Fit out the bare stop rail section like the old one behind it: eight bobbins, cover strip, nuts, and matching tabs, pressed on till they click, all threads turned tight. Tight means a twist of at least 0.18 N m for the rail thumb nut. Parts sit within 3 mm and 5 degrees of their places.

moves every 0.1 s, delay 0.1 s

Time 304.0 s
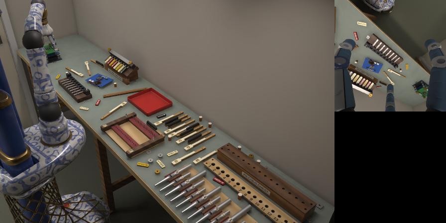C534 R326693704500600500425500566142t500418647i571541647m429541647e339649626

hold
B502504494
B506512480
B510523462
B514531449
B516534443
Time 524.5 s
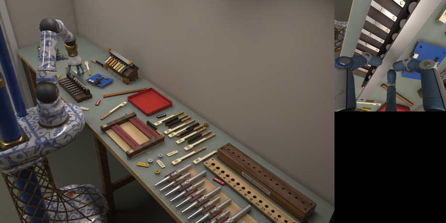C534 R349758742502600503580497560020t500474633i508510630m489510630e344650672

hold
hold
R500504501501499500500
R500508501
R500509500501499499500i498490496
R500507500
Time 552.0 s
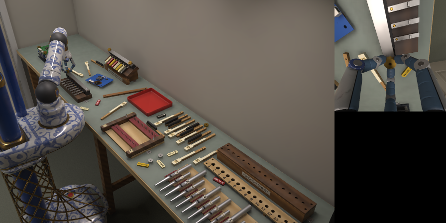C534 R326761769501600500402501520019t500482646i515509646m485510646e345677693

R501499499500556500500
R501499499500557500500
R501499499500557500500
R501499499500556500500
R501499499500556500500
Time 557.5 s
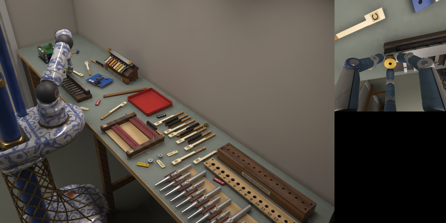C534 R326761769501600500492501400032t500476646i521512646m479512646e352680694

hold
Rt500502500i498499500m501499500
R499500499499503501500t500504500i496498500m503498500
R499500499499510501500
R500500500500518500500t500504500i496498500m503498500
R500500500500534500500t500499500i497498500m503498500
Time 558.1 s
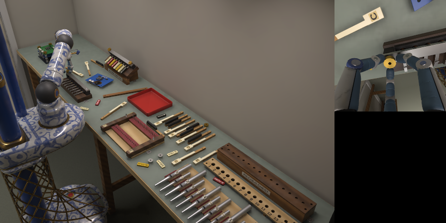C534 R326761768500600500485500401026t500479646i518511646m481511646e352681694

R500500500500549500500t500499500i499499500m501499500
R500500500500555500500t500505498i494496497m505497498
R500499500500556500500t500511496i488493494m512493494
R500499500500557500500t500515494i483491490m516491491
R500499500500556499500t500512494
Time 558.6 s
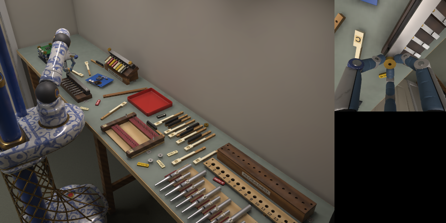C534 R326761768500600500415500448021t500481646i516508646m484509646e349678693

R500499499500556499500i483493491
R500499500500557500500t500511495i483494491m514490491
R500499500500557500500
R500499500500557500500
R500499499501557500500
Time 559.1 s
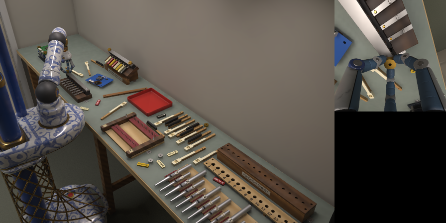C534 R326762768500600500414500550019t500482645i515507646m485510645e343676692

R501499499501556500500
R501499499500557500500
R501499500500556500500
R501499499500556500500
R501499499500556500500i483495491m515490491
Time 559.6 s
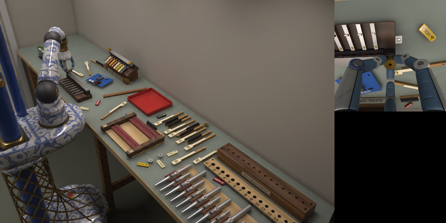C534 R326762769500600500504500600019t500483645i515508646m485510645e338675692

R501499499500557500500
R501499499500556500500
R501499499500556499500
R501499498500556499500
R501499498500557500500
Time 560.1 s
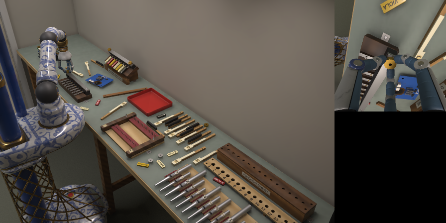C534 R326761769500600500590500544019t500483645i515508646m485510645e332675691

R501499498500557500500
R501499498500557500500
R501499498500557499500i482496491
R501499498500557499500
R501499498500553500500
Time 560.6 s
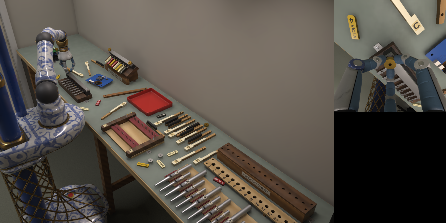C534 R326761769500600500582500442019t500482646i515508646m485509645e327676691

R500499498500532500500
hold
R500499498
R500499498500500500500
hold
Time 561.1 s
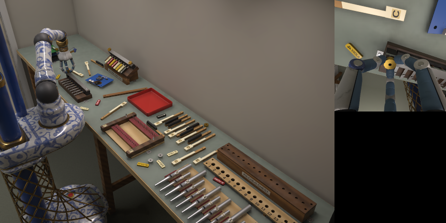C534 R326762769500600500543500410019t500482646i515509645m484509645e324677690

hold
R500499499500500500500
hold
hold
hold
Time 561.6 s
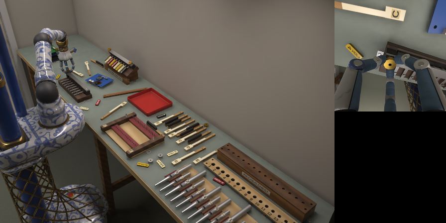C534 R326762769500600500542500409019t500483646i515509645m484509645e324677690

R500499499500500500500
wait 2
Ri482496491m516492491
Rt500510495i484495492m515492492
R500499499500499500500t500505498i492498497m508496497
R500499498499497500500t500499500i500499500m500499500
R500499498499493500500i501500500m499500500
R500500498500486500500t500499500i501501500m499501500
R500500499500472500500t500499499i501502499m498502499
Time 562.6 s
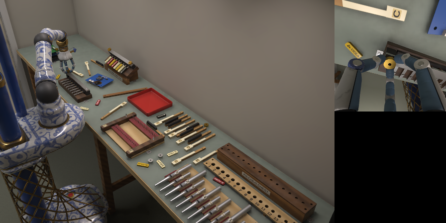C534 R326761769500600500547500412022t500480646i516509646m483509646e325677690

R500500499500456500500t500499499i501502499
R500499500500446500500m499501500
R500499500500444500500
R500499500499443500500i501500500
R500500500499444500500
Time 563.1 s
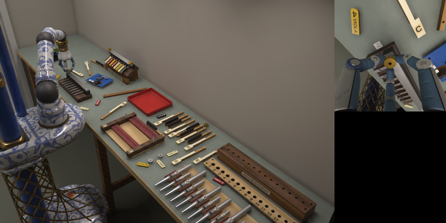C534 R326761768500600500596500474027t500479645i518511645m481511645e329675690

R500500500500444500500t500499500i501500500
R500499500500444500500t500499501i501500501m499500501
R500499499500443500500
R500500500499443500500t500499501i501501501
R500500500499443500500i501501500m499501500
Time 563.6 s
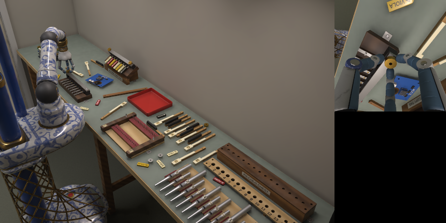C534 R326761768501600500569499572028t500478646i519511646m481511646e334675691

R500500500499444501500t500499500
R500499499500444501500i501500500
R500500500500443500500t500499500
R500500500500443500500
R500500500500443500500
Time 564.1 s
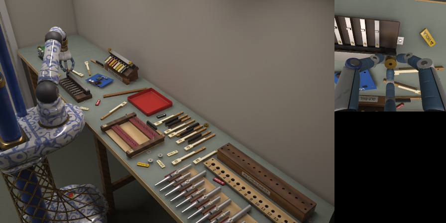C534 R326761768500600500469500595031t500477646i520512646m480512646e340675692

R500499500500444500500
R500499499499444500500
R500500500499444500500
R500500500500443500500
R500499500500443500500
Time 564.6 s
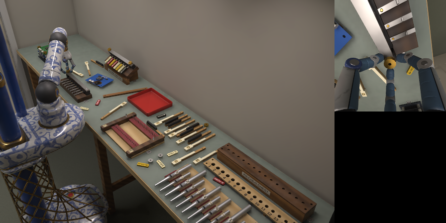C534 R326761768500600500402500518031t500476646i520512646m480512646e345677693

R500499500500444500500
R500500500500444500500
R500500500500444500500
R500500499500443500500
R500499500500443500500
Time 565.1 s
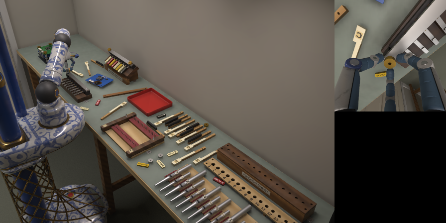C534 R326761768500600500437500422031t500476646i520512646m480512646e350679694

R500499500500458500500
R500500500500482500500
hold
hold
Rt500503500i498499500m502498500
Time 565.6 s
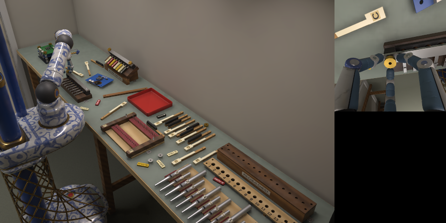C534 R326761768501600500493500400031t500476646i520512646m480512646e352681694

R501499500500503500500t500505500i496498500m504498500
R501499500500510501500
R500500500500518501500t500504500i496498500m504498500
R500500499500534500500t500502499i498499499m502499499
R500500499500549499500t500506497i492496496m508495496
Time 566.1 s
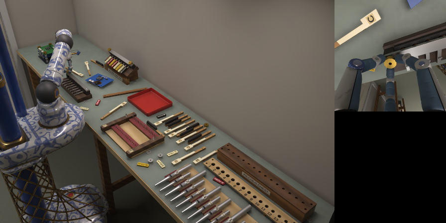C534 R326761769500600500472500404023t500480647i517510647m483510647e352680694

R500500499500556500500t500511494i486492492m513492492
R500499500501557500500t500513494i484492491m515490491
R500499500500556500500i485492492m513490492
R500499500500557500500i486492492
R501499500500556500500m512489492
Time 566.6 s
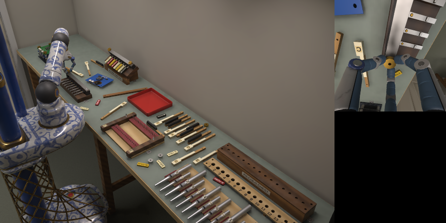C534 R326762768500600500403500477019t500482646i515509645m486510645e347678693

R501499499500557500500
R501499499500556500500
R501499499500556500500
R501499499500557500500
R501499499500556500500
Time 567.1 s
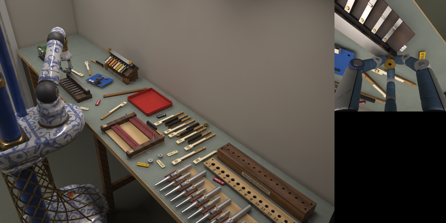C534 R326761769500600500434500575019t500482646i515509645m486510645e342676692

R501499499500557500500
R501499499500556500500m512487492
R501499499500557500500
R501499499500557500500
R501499498500556500500
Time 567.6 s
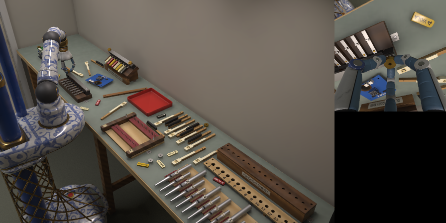C534 R326761769500600500535500594019t500482646i515509645m486510645e337675692

R501499498500557500500
R501500498500557500500
R501500498500556500500
R500499498500556500500
R500499499500556499500
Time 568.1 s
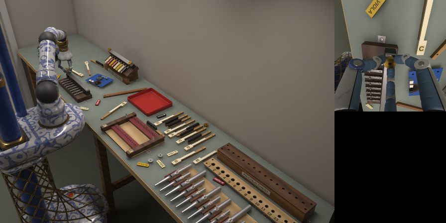C534 R326761769500600500599500513019t500482646i515508645m486509645e331675691

R500500499500556499500
R500500499500556500500m511488493
R500499499500557500500
R500499499500552500500
R500500499500533500500
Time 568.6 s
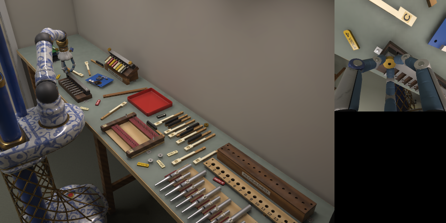C534 R326761769500600500559500420019t500482646i515508645m485509645e326676690

R500500499500511500500
Rt500511495i490494495m509489494
Rt500508496i493495496m506491495
hold
R500499500t500509496
Rt500505498i496498498m503496498
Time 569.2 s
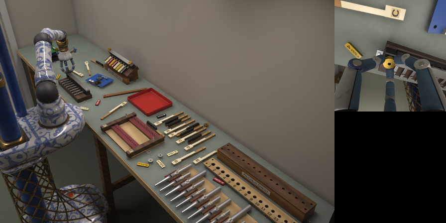C534 R326761768500600500543500410020t500481646i515508645m485508645e325676690

R500499500500499500500t500501500i499500500m501500500
R500499500500494500500t500499500i501501500m500501500
R500500500500487500500t500498500i501501500m499500500
R500500500500475500500t500498500i502501500m498501500
R500500500500458500500t500498500
R500499499500447500500
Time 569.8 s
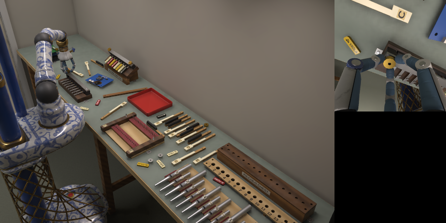C534 R326761768500600500562500421024t500478646i516510646m483510646e326676690

R500499500500444500500i501500500m499501500
R500499500500444500500t500499500i502501500m498501500
R500500500500444500500
R500500499500444501500i502501500
R500500500500443501500i502501501m499501501
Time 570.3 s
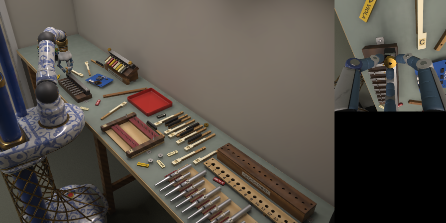C534 R326761769500600500599500514029t500477646i519511646m481511646e331675691

R500500500500444500500m499501501
R500500500500444500500
R500499500500444500500
R501499500500443500500
R500500499500443500500
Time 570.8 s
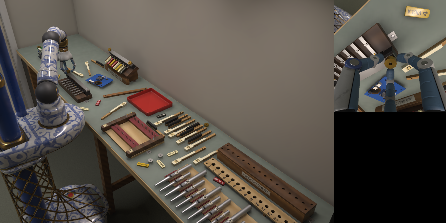C534 R326761769500600500535500594031t500477646i521512647m480512647e337675691

R500500499500445500500
R500500500500443500500
R500500500499443500500
R500500500499444500500
R500499500500443500500
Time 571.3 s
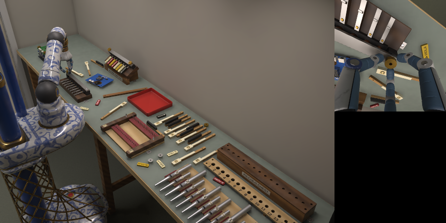C534 R326762768500600500434500575031t500477646i521512647m480512647e342676692

R500499500500444500500
R500500500500445500500
R499500500500444500500
R500499500500443500500
R500499500500443500500
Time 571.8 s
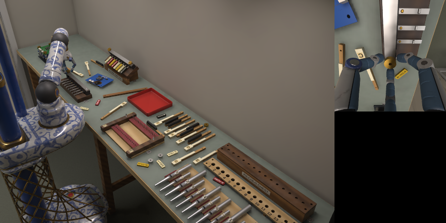C534 R326761768500600500403500477031t500477646i521512647m480512647e347678693

R500500499500443500500
R500500499500444500500
R500499500500444500500
R500500500500456500500
R500500500500479500500
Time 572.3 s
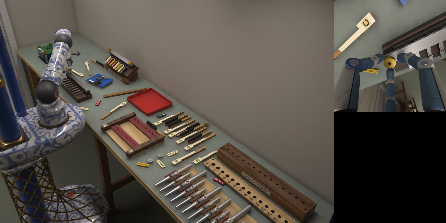C534 R326761768501600500474500403031t500477646i521512647m480512647e351680694

hold
hold
hold
R500500500500501501500t500504500i496497500m505497500
R500500500500503501500
R500500500500510500500t500504500i496497500m505497500
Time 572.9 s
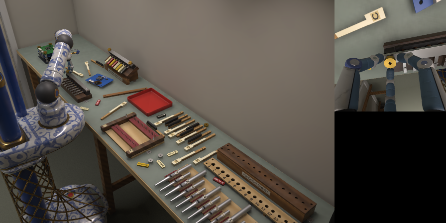C534 R326761768500600500492500400030t500477646i520512647m480512647e352681694

R500500500500518500500t500501500i498499499m502498499
R500500499500534500500t500505498i493496497m507496496
R500500499500549500500t500509496i487493493m512492493
R500499500501555500500t500513494i484491491m516490491
R500499500501556500500t500513494m515489491
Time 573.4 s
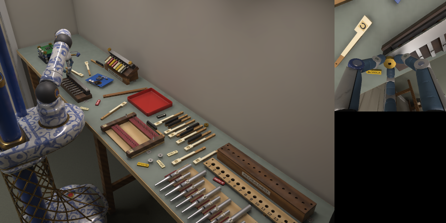C534 R326762768500600500444500417020t500481646i516508646m485510646e350679694

R501499500500556500500
R501499500500556500500
R501499500500556500500
R501499499500557500500m513488491
R501499499500556500500
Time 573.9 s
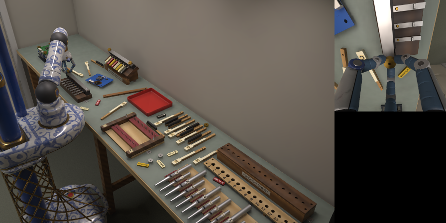C534 R326762769500600501400500510019t500482646i515508645m486510646e345677693

R501499499500557500500
R501499499500557500500
R501499499500556500500
R501499499500556500500
R501499498500557500500
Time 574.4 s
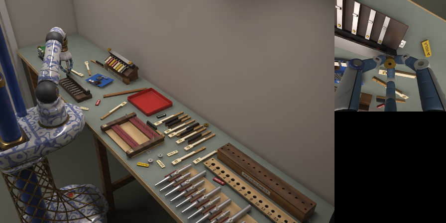C534 R326762769501600500461500592019t500482646i515509645m486510646e340676692

R501499498500556500500
R500499498500557500500m513487491
R500499498500557500500
R500499498500556500500
R500499498500557500500
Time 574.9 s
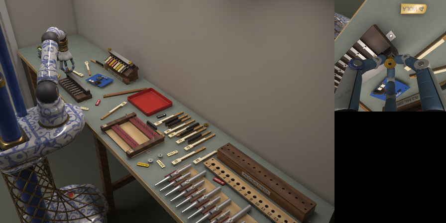C534 R326762769500600500563500578019t500482646i515508645m486510646e334675691

R500499499500556500500
R500499499500556500500
R500499499500557500500
R500499499500556500500i486491492m512487491
R500499499500556499500t500511495i488494494m509487493
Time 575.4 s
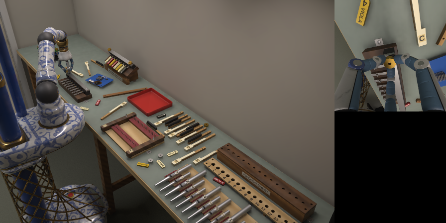C534 R326762769500600500598500480019t500481646i516507645m487510646e329676691

R500499500500557499500t500508496i490497496m505488495
R500499500501552499500t500510495i488498495m506486494
R501499500501533500500t500513494i485498494m507484493
R501500500500512500500t500513494i482497492m512487492
Rt500511495i484500494m511488493
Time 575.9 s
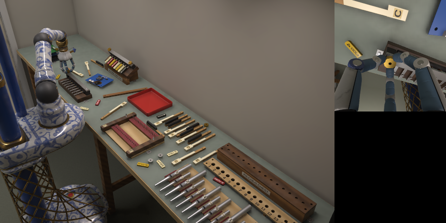C534 R326762769500600500545500410019t500481646i517504645m485508646e325676690

Rt500512494i483500493m513486491
hold
hold
Ri483501493
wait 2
R500500500500504500500t500514493i480500491m515484489
R500500500500508500500t500516492i478499489m517483487
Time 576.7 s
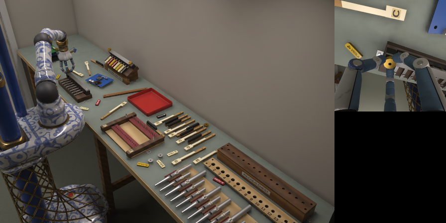C534 R326762769500600500543500410019t500482645i516504645m485508646e325677690

R500500500500510500500i477500489
R500499499500510500500m517482487
R500499499500510500500i476501489
R500500499500509500500
R500500499501507500500
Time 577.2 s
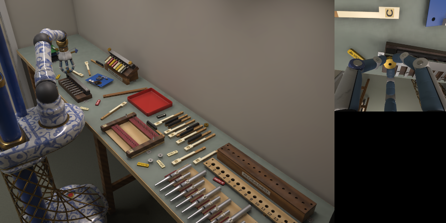C534 R326762769500600500527500404018t500483645i516504645m485509646e324677690

R500499499500505500500
R500500500499498500500i476503489m516480487
hold
hold
hold
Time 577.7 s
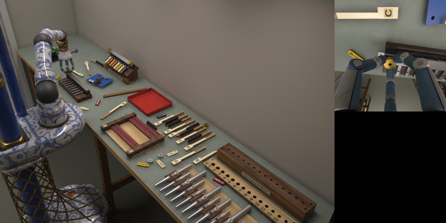C534 R326762769500600499526500403019t500482645i517504645m485510646e324678691

hold
Rt500508496i488500495m510491494
Rt500501500i499500500m501500500
Rt500499500i501501500m499500500
Rt500498500i501501500m498500500
Rt500498500i501502500m498500500
Rt500498500i501502500m498501500
Rt500494500i505506500m494503500
Ri505507500
Rt500495501i504506501
hold
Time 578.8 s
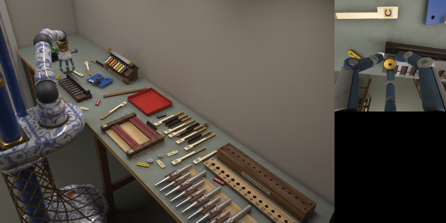C534 R326762769500600499525500403034t500475646i522511645m478513646e324678690

R500495500
R500488500
R500484499i500501500
R500484499
R500488500
